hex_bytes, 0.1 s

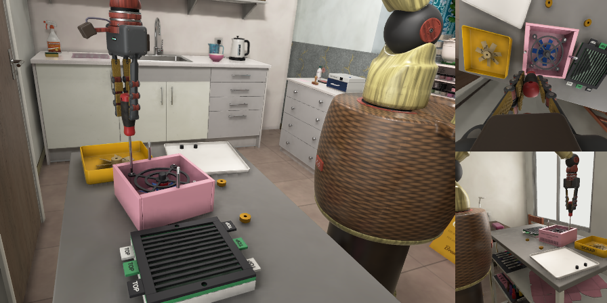R -210 200 716, 0 100 -1, 68 -1 -74, 29. Camera 434, 3 37 93, 100 -7 0

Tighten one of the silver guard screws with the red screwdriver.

8048028007FE80388AD83
